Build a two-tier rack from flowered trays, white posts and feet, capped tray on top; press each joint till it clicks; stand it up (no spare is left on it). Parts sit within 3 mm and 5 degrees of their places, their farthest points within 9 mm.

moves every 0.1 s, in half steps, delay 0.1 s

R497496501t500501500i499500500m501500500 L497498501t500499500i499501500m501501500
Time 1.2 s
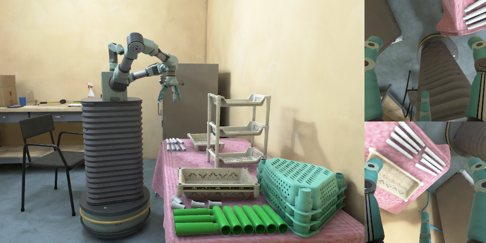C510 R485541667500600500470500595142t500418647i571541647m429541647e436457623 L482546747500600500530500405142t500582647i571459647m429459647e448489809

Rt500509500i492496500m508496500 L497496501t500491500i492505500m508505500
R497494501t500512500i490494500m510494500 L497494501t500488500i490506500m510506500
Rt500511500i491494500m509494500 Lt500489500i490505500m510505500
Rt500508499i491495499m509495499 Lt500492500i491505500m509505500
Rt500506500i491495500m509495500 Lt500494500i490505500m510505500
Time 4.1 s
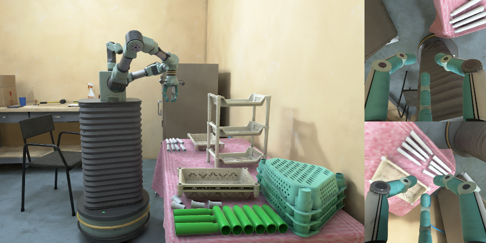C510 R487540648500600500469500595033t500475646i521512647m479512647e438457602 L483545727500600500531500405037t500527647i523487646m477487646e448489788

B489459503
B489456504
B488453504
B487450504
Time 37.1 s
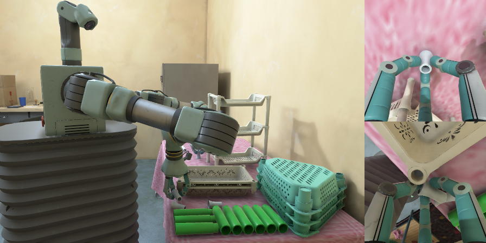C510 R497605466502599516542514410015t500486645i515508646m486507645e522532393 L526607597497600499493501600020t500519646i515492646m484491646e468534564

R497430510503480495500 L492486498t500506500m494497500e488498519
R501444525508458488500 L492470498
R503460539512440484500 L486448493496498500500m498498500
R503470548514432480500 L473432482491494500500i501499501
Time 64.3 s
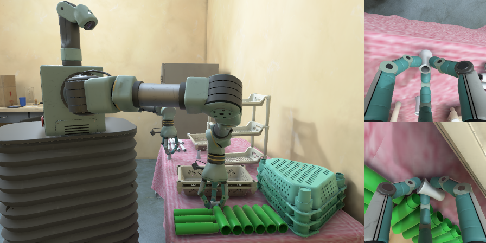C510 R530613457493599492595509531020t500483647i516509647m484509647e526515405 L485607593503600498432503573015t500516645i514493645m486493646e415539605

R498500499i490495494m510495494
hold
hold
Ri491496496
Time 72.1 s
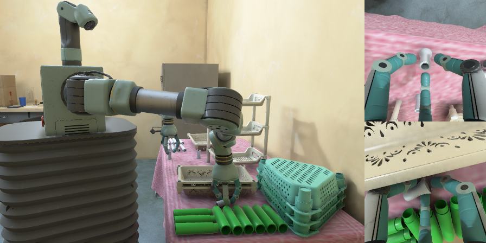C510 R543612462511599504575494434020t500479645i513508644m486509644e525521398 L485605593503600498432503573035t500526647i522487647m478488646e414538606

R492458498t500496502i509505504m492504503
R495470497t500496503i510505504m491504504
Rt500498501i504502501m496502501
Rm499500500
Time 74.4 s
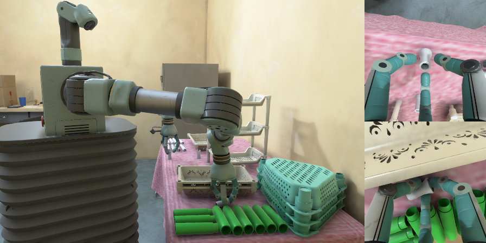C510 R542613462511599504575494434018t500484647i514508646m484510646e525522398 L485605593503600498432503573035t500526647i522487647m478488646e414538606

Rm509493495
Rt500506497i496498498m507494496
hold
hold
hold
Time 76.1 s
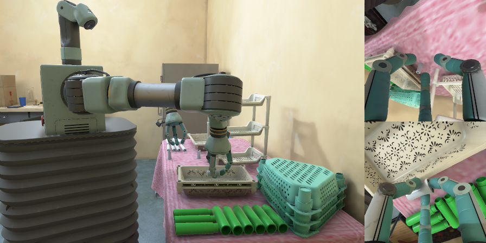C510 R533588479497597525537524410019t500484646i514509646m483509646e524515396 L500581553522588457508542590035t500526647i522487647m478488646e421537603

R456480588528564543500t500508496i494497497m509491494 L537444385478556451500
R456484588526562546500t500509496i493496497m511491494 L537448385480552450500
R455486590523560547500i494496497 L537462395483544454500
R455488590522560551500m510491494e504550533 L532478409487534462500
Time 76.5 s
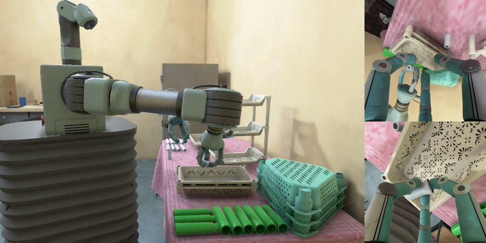C510 R525586495484589542494542409018t500484646i513508645m484509646e525523400 L507573533529575440546544577035t500526647i522487647m478488646e427543599

R455488590520558555500 L520490441492520476500
R455488590518556558500 L509496469
R454486589515554559500
R455488585513550558500
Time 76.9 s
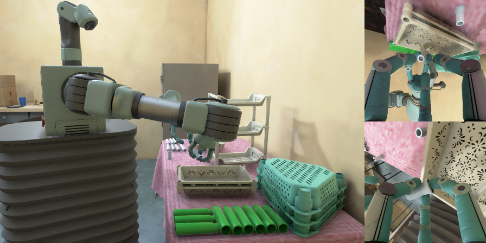C510 R517584511472577558451541423018t500484646i513508645m484509646e525532406 L509572527531571436554542573035t500526647i522487647m478488646e430546597

R468490560508534542500
hold
R496496509
R496498500502502501500
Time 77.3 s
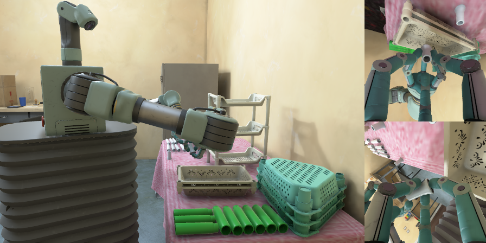C510 R515583517469571563438535430018t500484646i513508645m484509646e525538410 L509572527531571436554542573035t500526647i522487647m478488646e430546597

R496498498
hold
Rt499509496i495497498
hold
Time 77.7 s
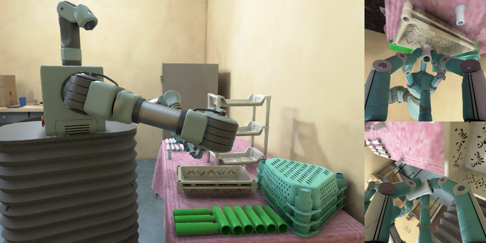C510 R515583517469571564437535430018t500484646i514508646m484509646e524538410 L509572527531571436553542573035t500526647i522487647m478488646e430546597

hold
L497498501
hold
hold
hold
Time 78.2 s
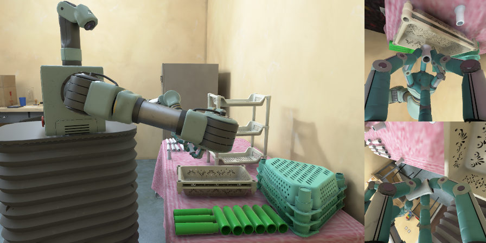C510 R515583517469571564437535430018t500484646i514508646m484509646e524538410 L509572528531571436553542573035t500526647i522487647m478488646e429546597

L504506493499502502500
L509516487500504504500
L512526477
L511528474
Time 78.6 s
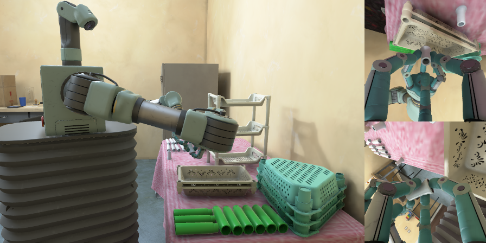C510 R515583517469571564437535430018t500484646i514508646m484509646e524538410 L510576525528571436554544572035t500526647i522487647m478488646e432547595

L506520479
hold
Rt499509496i496497498
hold
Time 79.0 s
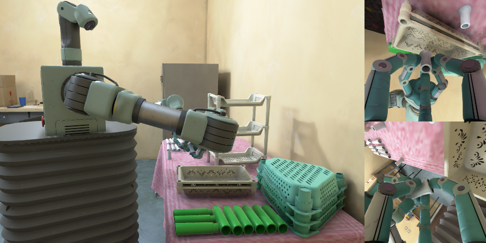C510 R515583517469571564437535430018t500484646i514508646m484509646e524538410 L511578523528571436554544572035t500526647i522487647m478488646e433549594

hold
L498498499t500491500i493504500m507504500
L499498497t500487500i490506500m510505500
Lt500487500i490506500m510505501
Lt500494500i495503500m509505500
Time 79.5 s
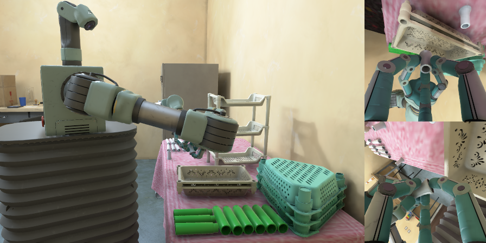C510 R515583517469571564437535430018t500484646i514508646m484509646e524538410 L511578523528571436554543572017t500515648i514492647m485490648e433549593

Rt499510495i496497498 L498498499t500500499i495503499m499500499
Lt500492496i492504496m508506495
Rt499509496 Lt500485493i485508491m516510490
Lt500483491i483510489m520512488
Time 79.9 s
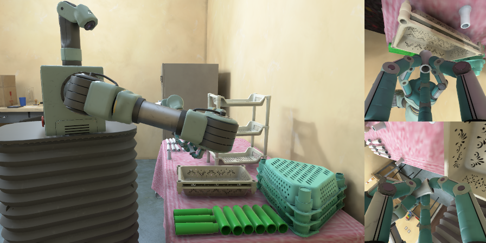C510 R515583517469571564437535430018t500484646i514508646m484509646e524538410 L511578523528571436554544572015t500514647i512492647m485491647e433549593

Lt500487494i487508492m516510491
hold
Lm516511491
hold
Rt500505498i498499499m505495497
R498496499t500501500i499500500m501500500
Rt500498500i501501500m499501500
Rt500497500i503501500m498501500
Rt500496500i504502500m497501500
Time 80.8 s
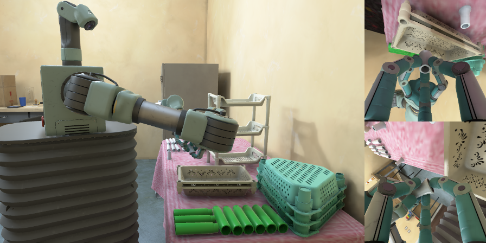C510 R515583517469571564437535430022t500482647i515509646m482511646e524538410 L511578523528571436554544572014t500514647i512493646m485491647e433549593

Rt500493500i506503500m494503500
R503488490i505503500m494503500 L496494503
R512472475i504502500m497501500 L491488509
R534468463494498495500t500498500 L481488511511506501500
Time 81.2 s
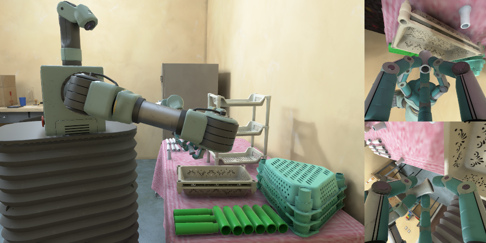C510 R515581516469571564437535430035t500475647i521512646m477514646e525537408 L511577524528571436554544572014t500514647i512493646m485491647e433549594

R564478461481498488500i502501501 L470496505529514501500
R592496463468496479500 L462508499547524501500
R614510465458496477500 L456520494559530503500
R622518465453494472500 L453526492564534505500
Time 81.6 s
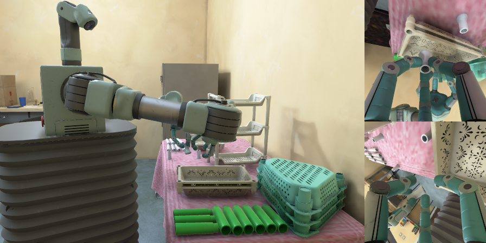C510 R529580509475582552442530424036t500474647i523513647m477513646e527528410 L505579525521584450562528573014t500514647i512493646m485491647e436540595

R626522467451494473500 L449528490564538510500t500487493i486508491m516512490
R626522467452494471500 L449530490563540513500t500485492i484510490m518513488
R626520467451494473500 L448532488562540515500t500483492i483511489m520514487
R626520467451494473500 L455538491553536515500t500483491i482511488m521514486
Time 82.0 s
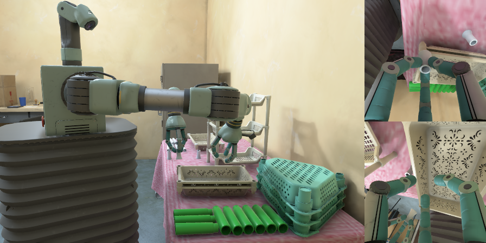C510 R555586502488597522449513415036t500474647i523513647m477513646e528518424 L495586524506599485579504562014t500514647i512493646m485491647e448528590

R624520466451494473500 L466544492540528513500t500485493i485509491m518513489
R604516471458494477500 L478556496526518511500t499487494i488508493m515511491
R562508484 L486568497
R526500493488498492500 L492572498
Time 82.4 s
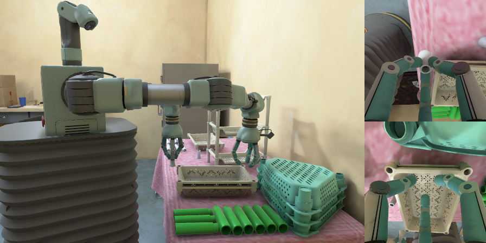C510 R571588497499600501452500412036t500474647i523513647m477513646e526516443 L492596524500600500585500553014t500514647i512493646m485491647e455527583

R504498497 L496566500
L496550498
L496530498
hold
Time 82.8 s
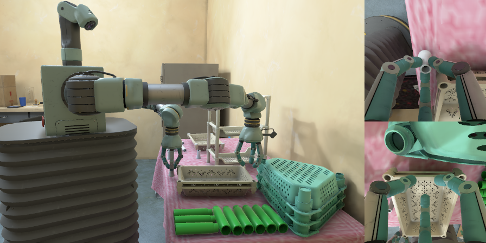C510 R572588497500600500452500412036t500474647i523513647m477513646e526516444 L492604524500600500585500553014t500514647i512493646m485491647e455533582

hold
hold
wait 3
R495496497
hold
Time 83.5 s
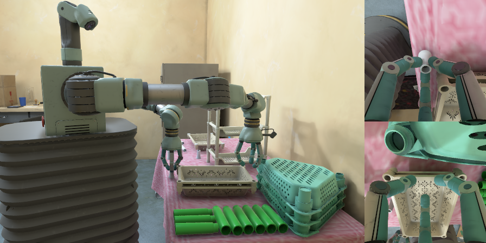C510 R571589497500600500452500412036t500474647i523513647m477513646e526516444 L492605524500600500585500553014t500514647i512493646m485491647e455533582

R495496497
hold
hold
L499502502498500495500
L500504504496500494500
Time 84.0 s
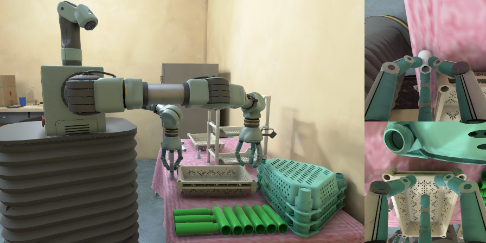C510 R571588496500600500452500412036t500474647i523513647m477513646e526515443 L492605524500600500585500553014t500514647i512493646m485491647e455534582

L500508504496500494500
L499508502
hold
L497502501
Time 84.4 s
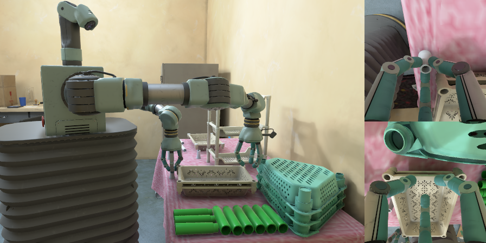C510 R571588496500600500452500412036t500474647i523513647m477513646e526515443 L492606524503600498585498553014t500514647i512493646m485491647e453535583

hold
Lt499486493i489508494m516511491
L498498499
hold
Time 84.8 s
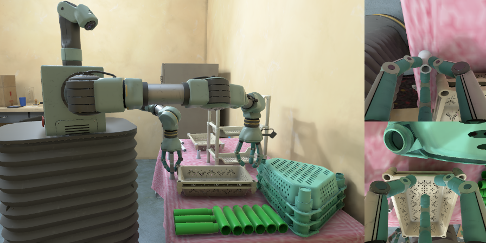C510 R571588496500600500452500412036t500474647i523513647m477513646e526515443 L492607524503600498585498553014t500514647i512493646m485491647e453535583

hold
Lt499493497i494504497m508506496
L498500499t500501500i499500500m500501500
Lt500502500i501499500m499499500
Lt500503500i502499500m498499500
Lt500503500i503498500m497498500
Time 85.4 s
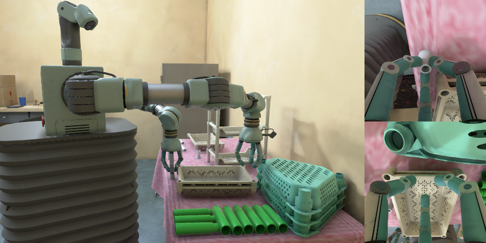C510 R571588496500600500452500412036t500474647i523513647m477513646e526515443 L492607524503600498585498553018t500517647i513492647m484490647e453535583

L498496499t500508500i507496500m493496500
L498480499i507496500
L498462499t500506499m497499499
L498444499t500502499
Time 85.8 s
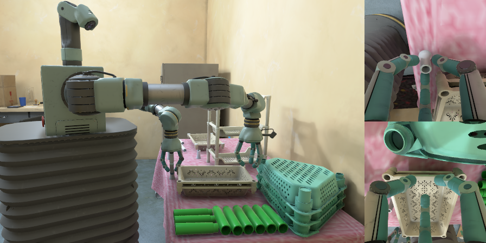C510 R571589497500600500452500412036t500474647i523513647m477513646e526515443 L492605524503600498585498553033t500524647i520488647m478487647e453534583

L499438497500496500500
L502440483500474500500
L505446471499448502500
L507456459499430502500
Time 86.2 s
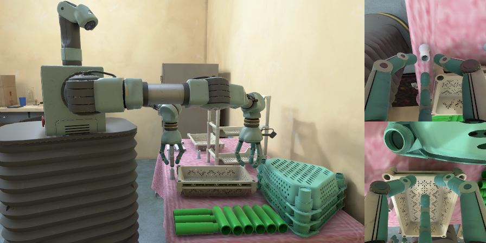C510 R571588496500600500452500412036t500474647i523513647m477513646e526515443 L492595522503600499577499564034t500525647i521488647m478488646e455529583

L508466457499422502500
L510476453499420502500
L510480449498420504500
L512482445499420502500
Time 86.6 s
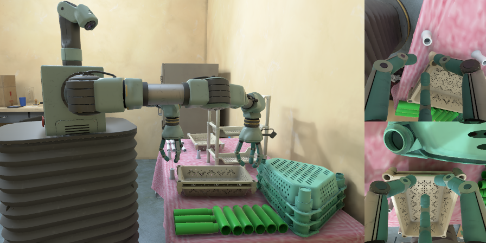C510 R571588496500600500452500412036t500474647i523513647m477513646e526515443 L494590514502600499540500591034t500525647i521488647m478488646e460531576

L512484441501420503500
L512488439501418503500
L512490439499418502500
L512492441499418502500
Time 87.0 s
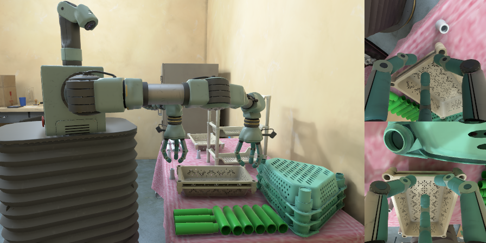C510 R571589496500600500452500412036t500474647i523513647m477513646e526515443 L497588504500600500493500600034t500525647i521488647m478488646e466534567

L512494441500422500500
L509504451500432500500
L506514465500448500500
L503514481500468500500
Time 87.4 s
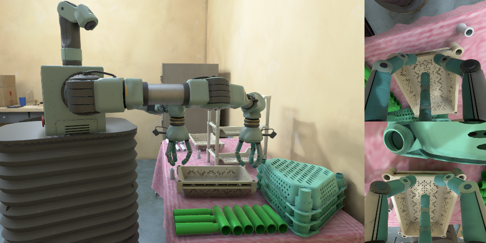C510 R571588496500600500452500412036t500474647i523513647m477513646e526515443 L499588496500600500457500590034t500525647i521488647m478488646e469539558

hold
hold
L497498501
hold
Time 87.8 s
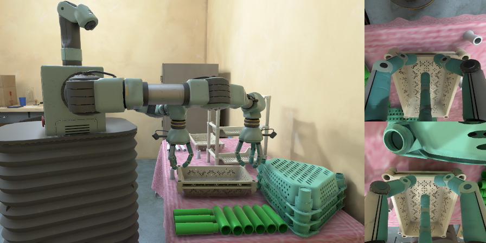C510 R571589496500600500452500412036t500474647i523513647m477513646e526515443 L499590494500600500448500586034t500525647i521488647m478488646e469540557

hold
hold
hold
L496498503
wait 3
R495514502 L496512504t500502500i502499500m498499500
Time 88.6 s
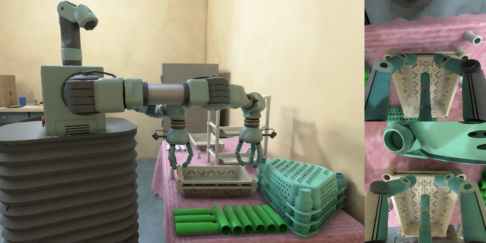C510 R571589496500600500452500412036t500474647i523513647m477513646e526515443 L499590495500600500448500586034t500525647i521488647m478488646e469540557

R494530504501502498500 L496526507
R494544504 L496538507
R496544503 L497540505
R496542500 L497538501
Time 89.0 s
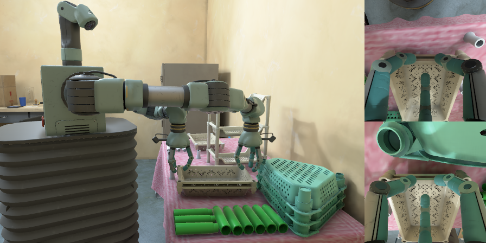C510 R571596497500600500452500412036t500474647i523513647m477513646e526520444 L499597496500600500448500586038t500527647i523487647m477487646e468544558

R496536500 L500532500
R487524500 L506522501
R480512499 L511510501
L511502501
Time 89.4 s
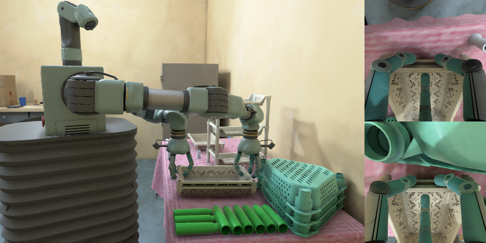C510 R570600497500600500452500412036t500474647i523513647m477513646e525523444 L500601496500600500448500586038t500527647i523487647m477487646e467547557

R487498498 L504498500
hold
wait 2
Ri499501499 Lm507504502
Lm513507496
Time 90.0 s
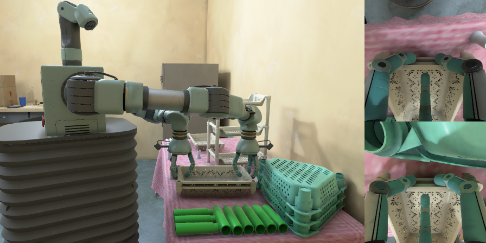C510 R569601497500600500452501413037t500474647i523513647m477513646e526523443 L501601496500600500448500586038t500528647i524487647m477487647e467547557

Lm513508495
Lm515508493
Rt500501499 Lm512507495
Ri498501500 Lm511506495
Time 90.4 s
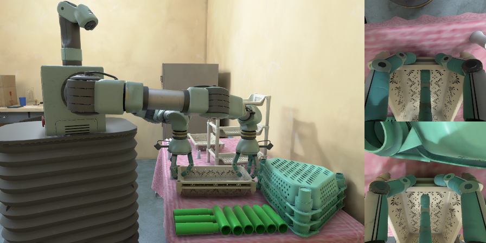C510 R569601497500600500452501412037t500474647i523513646m477513646e526523443 L501601496500600500448500586028t500528647i524487647m491495642e467547557

Lm512507493
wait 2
Rm507496501
Rm513493496
Rm513493495
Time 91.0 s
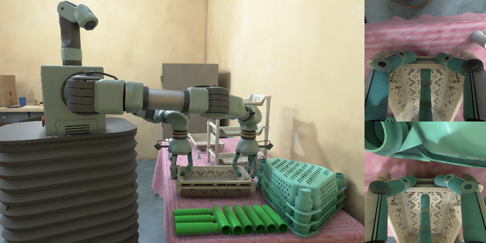C510 R569601497500600500452500412034t500474646i522513646m480512647e526523443 L501601496500600500448500585027t500529647i525488647m493497642e467547557

Rm514492493
Rm512493494
Rm512493494
Rm512493493
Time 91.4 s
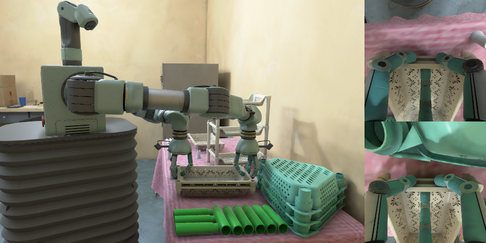C510 R569601497500600500452500412026t500473646i523513647m491505643e526523443 L501601496500600500448500585027t500529647i525488647m492496642e467547557

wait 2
R498482499498500499500 L496484500
R498470499 L497470501497500501500
R498458499 L497458501
R498454499 L496456503
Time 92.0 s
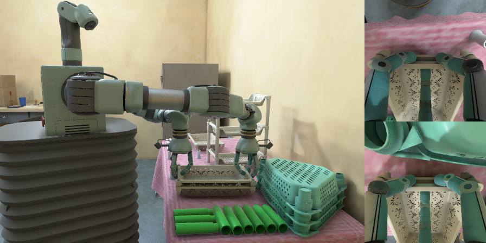C510 R569597497500600500451500413026t500473646i523513647m491505643e526520443 L501597496500600499448500585027t500529647i525488647m492496642e468545557

R498454499 L496456500
R498456499 L496458500
R498468499 L496470500
hold
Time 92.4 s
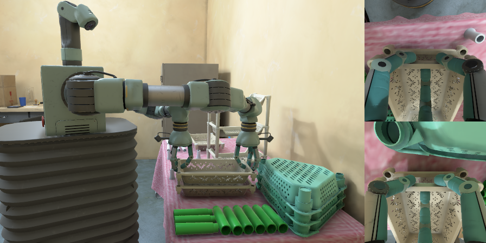C510 R569591497500600500452500413026t500473646i523513647m491505643e526516442 L501591496500600499448501585027t500529647i525488647m492496642e469540558

hold
hold
R498496499
hold
R488496496498508499500 L488498514500508500500
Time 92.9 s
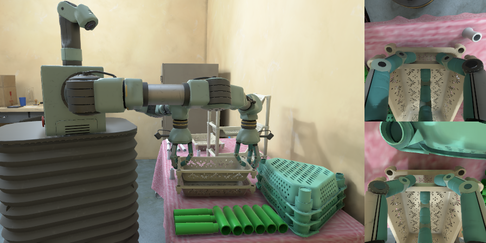C510 R569590497500600500451500413026t500473646i523513647m491505643e526516442 L501590496500600499448501585027t500529647i525488647m492496642e469540558

R475496492498520499500 L474498538500522500500
R460496487500532500500 L464498563500534500500
R450496484500538500500 L459498578500540500500
R445496484500540500500 L460498581500540500500
